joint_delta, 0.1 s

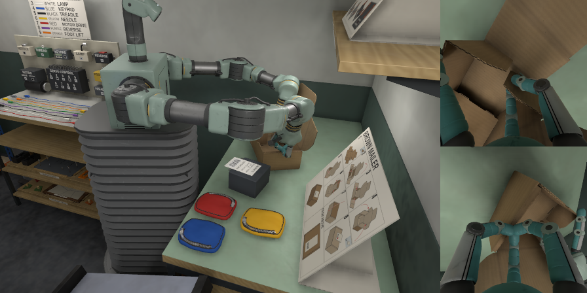R joints 94 29 -103 82 -87 73 110, 559 -71 87, -4 42 -91, -9 90 42, 0, tips 0 -6 132, 5 3 132, -5 4 133. L joints 86 20 -92 68 -120 111 87, 560 119 49, -18 -3 -98, 26 96 -7, 68, tips 0 4 145, 97 -55 128, -4 -9 146. Torso joints 309. Base. Camera 304 -1028 645, 1 87 -49, 100 -1 1

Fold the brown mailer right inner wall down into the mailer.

R507484484495485509512521t500518484i475486473m524485473 L496498498498497495500485t500488492i494504506m508512494 B500500500
